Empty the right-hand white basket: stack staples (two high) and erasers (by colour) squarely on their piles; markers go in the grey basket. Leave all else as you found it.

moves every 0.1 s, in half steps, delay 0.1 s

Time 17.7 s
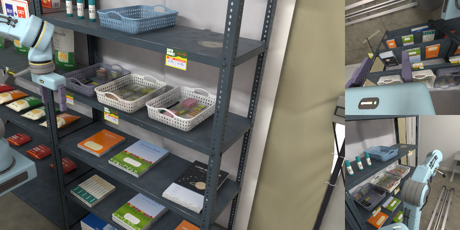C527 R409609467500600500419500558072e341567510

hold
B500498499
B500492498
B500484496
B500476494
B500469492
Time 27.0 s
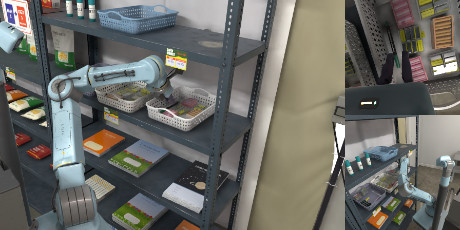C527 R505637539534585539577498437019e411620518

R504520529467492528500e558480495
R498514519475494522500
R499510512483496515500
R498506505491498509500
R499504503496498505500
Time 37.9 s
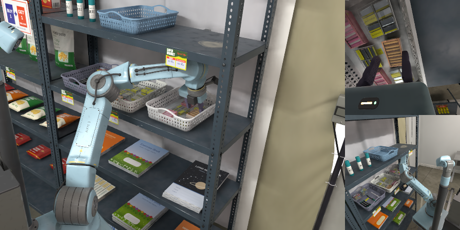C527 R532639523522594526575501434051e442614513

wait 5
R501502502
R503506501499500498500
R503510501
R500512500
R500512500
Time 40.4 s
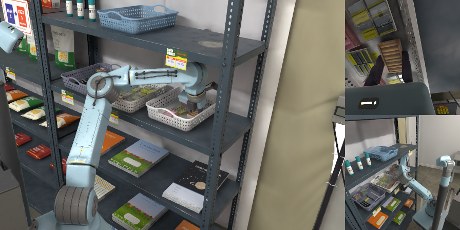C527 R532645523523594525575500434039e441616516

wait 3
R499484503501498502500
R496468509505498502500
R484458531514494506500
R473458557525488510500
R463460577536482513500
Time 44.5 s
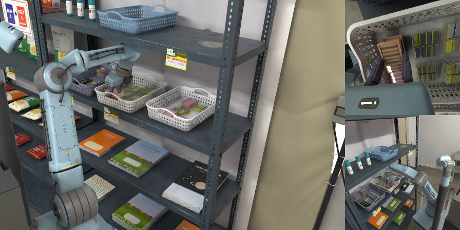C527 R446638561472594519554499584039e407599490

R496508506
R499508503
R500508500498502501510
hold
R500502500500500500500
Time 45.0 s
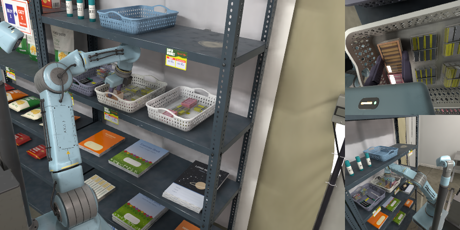C527 R445640562471594518555500584044e407600492

hold
R500500500
hold
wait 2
R502480504
R503464505
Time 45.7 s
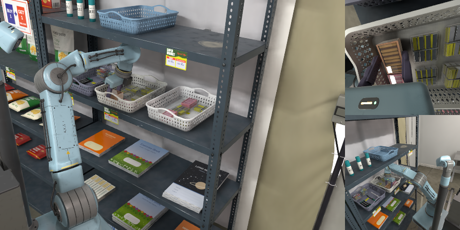C527 R445640562471594519554500584049e407600491

R503472505505500504500
R499486503509502513500
R497490504516506523500
R499486503525508527500
R504476500541514526500
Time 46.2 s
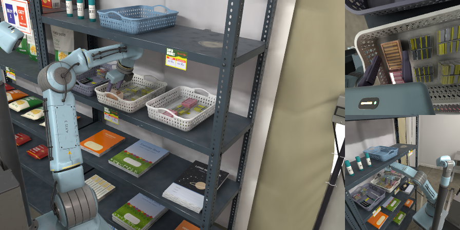C527 R445634563461588528557499582049e411598489

R514466497552520523500
R530466493556530512500
R547470492553538502520
R563474488546544501500
R579480489537548506500
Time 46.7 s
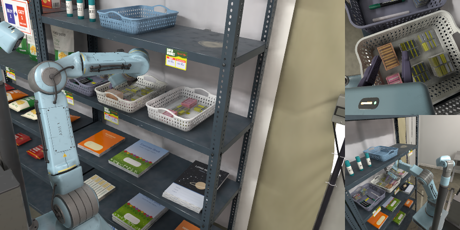C527 R453626562465559573576473559055e403595479

R592488491529550512500
R596494494520548521500
R604500496511544530500e525516553
R606502495505542536500
R606504495499540537500
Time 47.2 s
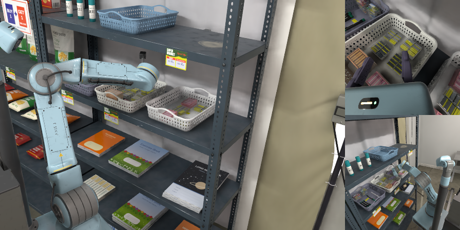C527 R479624560494539592598483514069e406600490

R604506492492538538500
R604508487485538537500
R602510479479538533500
R594514465472538528500e559526549
R586518454464538523500
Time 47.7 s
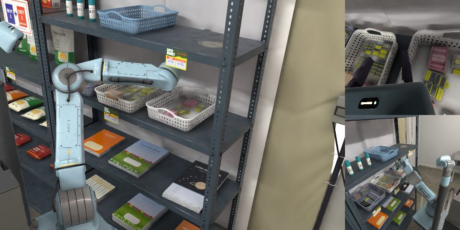C527 R507626556512552585596515478069e422604503

R569526442459538516500
R555534436455536509500
R533542441457530504500
R513544451462524501500
R500538464470516499500
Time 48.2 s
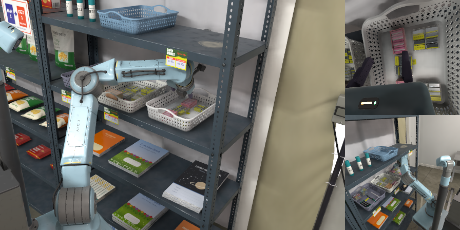C527 R522635541527580553582509444069e428611512

R498528479479510498500
R498516487487506497500
R497510495493502499500
hold
hold
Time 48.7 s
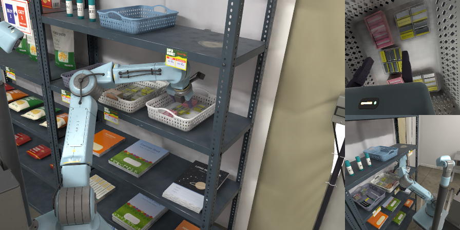C527 R522640536531587539578500437069e427615515

hold
hold
R499504498500502500500
R498510496
R497512499
R500512500
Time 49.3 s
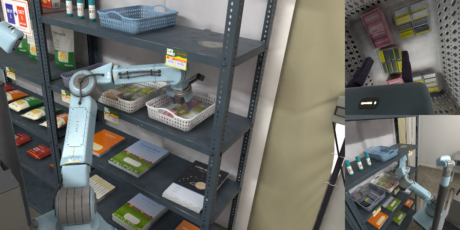C527 R522642536532587538577500436069e426615516

R500512500
R500512500
R500510500
R500510500
hold
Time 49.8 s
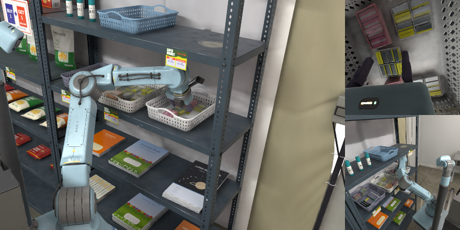C527 R522645536532587538577500436069e426616517

hold
R500500500501500502460
R500500500501500502460
R500500500500500500460
R500500500500500500460
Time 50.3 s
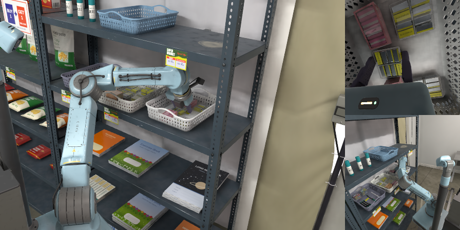C527 R522645536531587539577500437056e426616517

R500500500500500500490
R500500500500500500490
R500500500500500500490
hold
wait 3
R500484500
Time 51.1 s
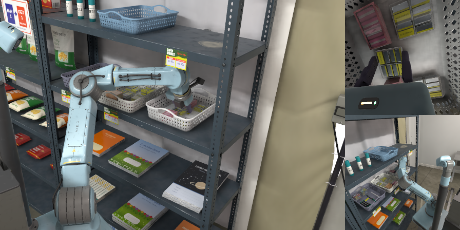C527 R522645536531587539577501437055e426616516

R499466503503498501500
R499450512508492507500
R500444527516484514500
R498448548525474519500
R488454569533464521500
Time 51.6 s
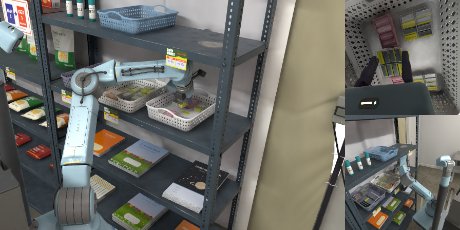C527 R522634540521585548582511444055e433608508

R471458575538460521500
R453458571539458518500
R433460566535456511500
R421464561530456507500
R411472559526456502500
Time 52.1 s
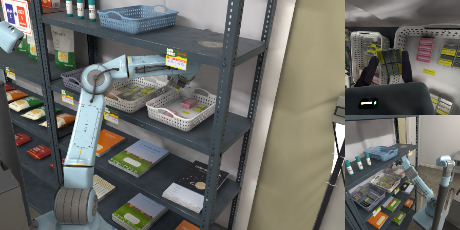C527 R510623558486566574592536486055e439602499

R408482558521456496500
R407494559512456489500
R407502555506456481500
R414514551501456475500
R418522546496456471500
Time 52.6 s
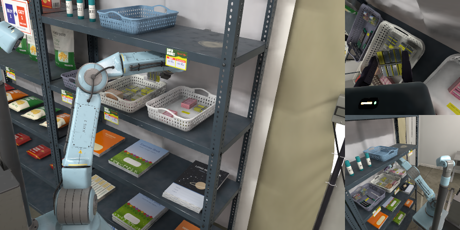C527 R485620574461560570592526529055e434602499

R427530546493456470500
R435532544492454466500
R449534544488452468500
R457536544486452469500
R471540540487456475500
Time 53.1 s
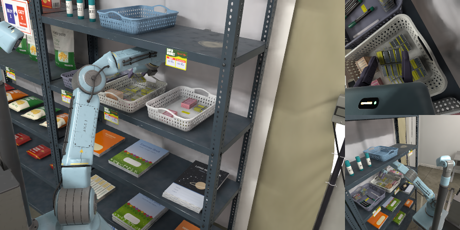C527 R467629586456577546576504565055e433608508

R478538532490462480500
R489530522493472486500
R491522514495480491500
R495512507497488495500
R497506504
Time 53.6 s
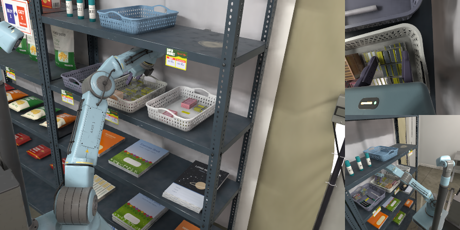C527 R462637593457586528554500584055e438615515

R500502500
hold
hold
R500500500
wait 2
R499500503498498501500
R498504505
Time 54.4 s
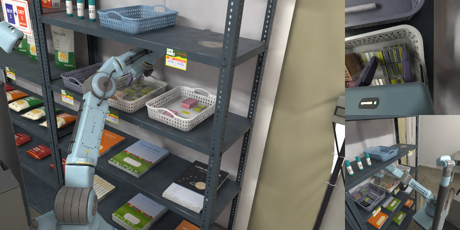C527 R462637593458587527553500585055e438616516

R497506508
R496506509499498498500
R498508510
R499510507
R500508500
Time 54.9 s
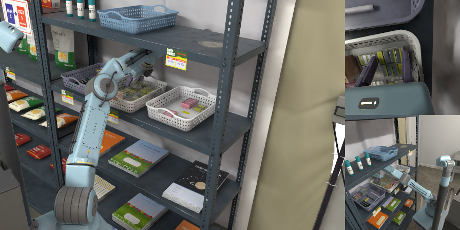C527 R462640595458587525552501585055e439618518

R499510498
R500510500498500501510
R500508500498500501505
R500504500500500500500
hold
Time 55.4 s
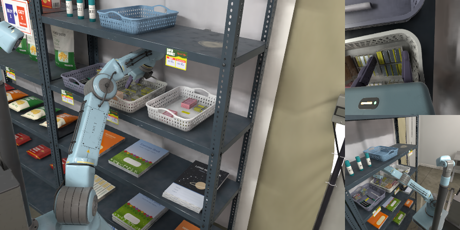C527 R462641595458587525552501585060e438618518

R500502500
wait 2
R501486502
R502470504
R503468496506502499500
R503476489512504496500
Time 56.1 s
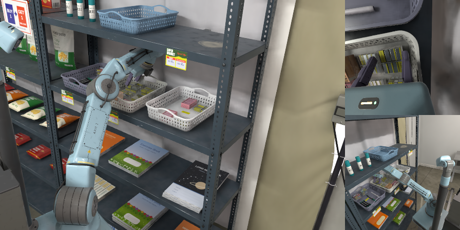C527 R462637595458587527553499585060e440618517

R506476477523508493500
R516476469532510488500
R521472462541512484500
R530472462545514479500
R539470462548516475500
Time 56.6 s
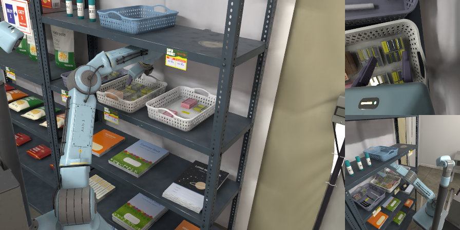C527 R467630587472578557558467574060e424603501

R550466461550518470506
R559458461550518466500
R564450463545518461500
R573446463539518458500
R580444463533518454500
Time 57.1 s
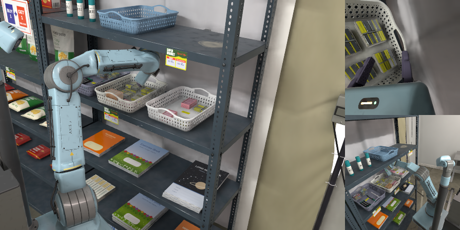C527 R483619577505549587549423541066e417593481

R588448462523520452500
R593460457511520452500
R594480452495520451500
R594502447479522455500
R579522448465522462500
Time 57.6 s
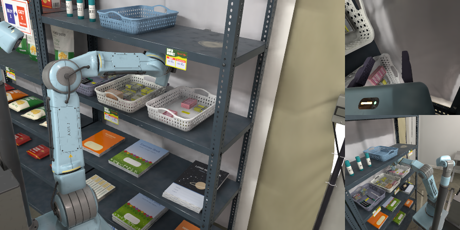C527 R508611564539536585517407532066e419592478

R566536448453522470500
R551546447444520479500
R540550446440520488500
R531550442436520499500
R523550439437520508500
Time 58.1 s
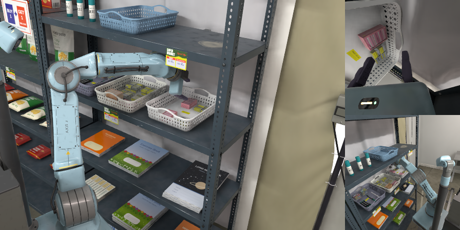C527 R521623549559563551511431571066e415600495

R515548434440520519500
R508546428444520531500
R500546426454520542500
R493546429465520550500
R490538436475520551500
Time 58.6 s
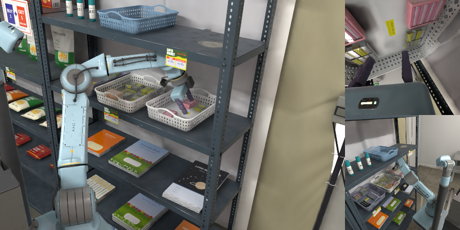C527 R522636530540592507539476589066e426605504

R491532446484520548500
R492524462491516539500
R493516474495512530500
R494510488497506520500
R496504493498504510500
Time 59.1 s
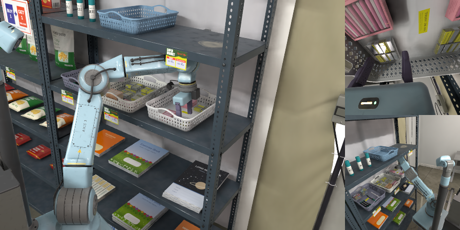C527 R520641521509599496553499585066e438604502

R498502496500502504500
hold
hold
hold
hold
R498504496
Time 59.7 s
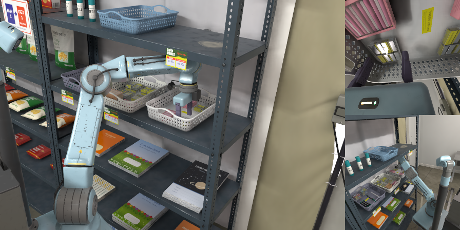C527 R520641520507600496554500584066e439604502

R496508493498498501500
R496508493
R498510496
R500510500
R501512502
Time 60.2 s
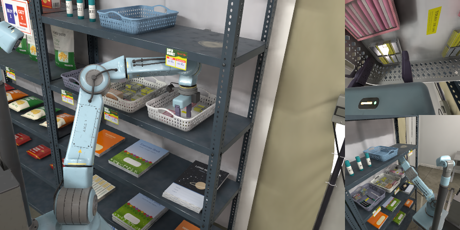C527 R520644519507600495553501585066e438604502

R501512502
R501510502
R500508500
R500504500
hold
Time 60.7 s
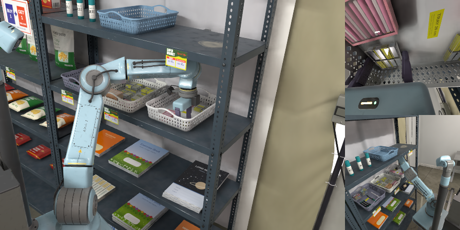C527 R520646519507600495553501585066e438605503

R500500500499500498460
R500500500499500498460
R500500500500500500460
R502500499501500502460
R500500500500500500490
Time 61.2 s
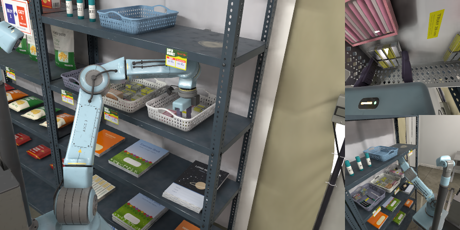C527 R520646519507600495553501585055e438605503

R500500500500500500490
R500500500500500500490
hold
hold
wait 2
R499486503497500499500
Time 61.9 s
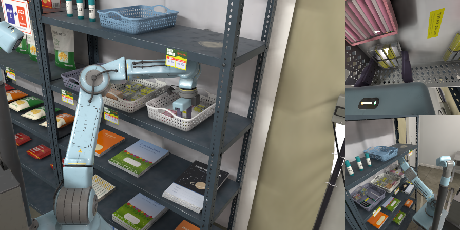C527 R520646519507600495553501585055e437605503

R501470506494500496500
R505462511480496492500
R507464519468494485500
R502462530457492477500
R491458536450488472500
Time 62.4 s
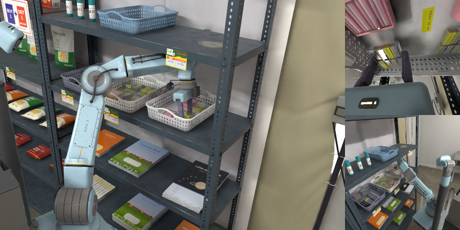C527 R521638522516596478551511585055e438609509

R474454545450488467500
R456450550457488464500
R441446555467488461500
R431448558477488460500
R422454562490488458500
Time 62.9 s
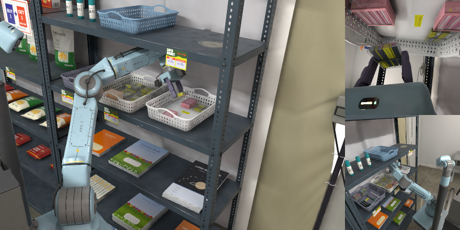C527 R510625535548571448549528583055e421619519

R417464565501488462500
R410478566513488469500
R406496566525488478500e423510486
R408520561534492496500
R416544556539498514500
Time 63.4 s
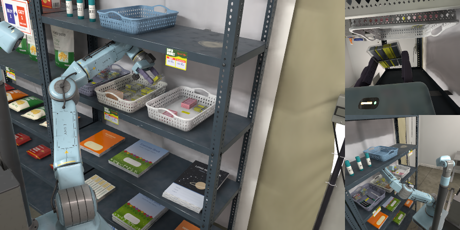C527 R486619553571558461545505589055e400624517

R437560548535502534500
R455564539532504549500
R480560526527506558500
R497552517525506561500
R508540512524504555500
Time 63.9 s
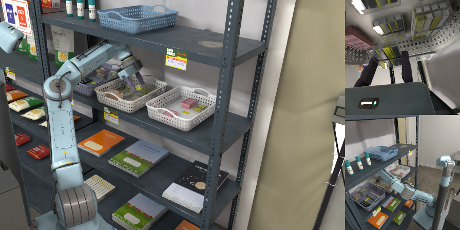C527 R473634564542589480550496587055e406619515

R511526508522502547500
R510514506516502535500
R511508503512502523500
R506504504507500514500
R503502501504500507500
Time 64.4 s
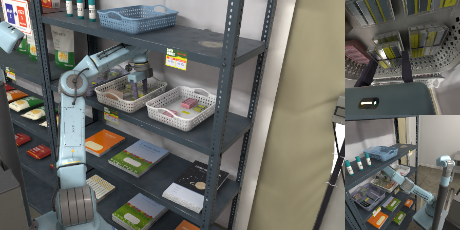C527 R475640566509599494552500585055e416615514

hold
hold
hold
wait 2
R500502500
R498506501
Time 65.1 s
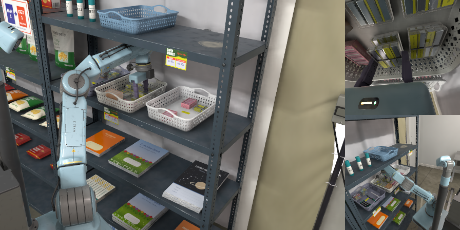C527 R475640566508600495552500585055e417615514

R497510504498502501500
R497510504
R498510501
R499510498501500502510
R500508500500500500508
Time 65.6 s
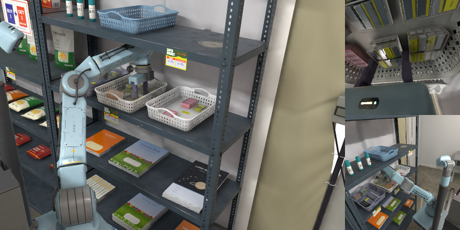C527 R475642566507600494553501585055e416616515

hold
R500500500
hold
hold
hold
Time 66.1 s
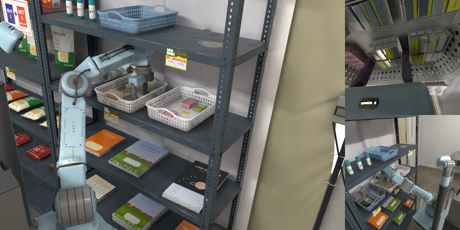C527 R475643566507600494553501585063e415616515

R501484502
R501472502
R502476499495500496500
R500490496488500490500
R502492490481502481500
